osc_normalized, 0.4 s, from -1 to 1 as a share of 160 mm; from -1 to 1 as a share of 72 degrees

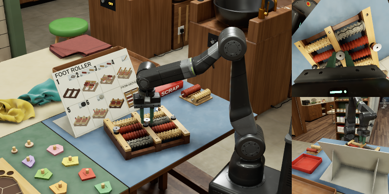R 467 147 109, 0 0 -100, 74 67 0, 27. Base. Camera -529 1541 1168, 51 -71 -48, -81 -58 -1

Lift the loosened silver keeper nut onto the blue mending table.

[-0.423, 0.438, -0.051, -0.002, 0.000, -0.607, 0.69, 0.000, 0.000, 0.000]
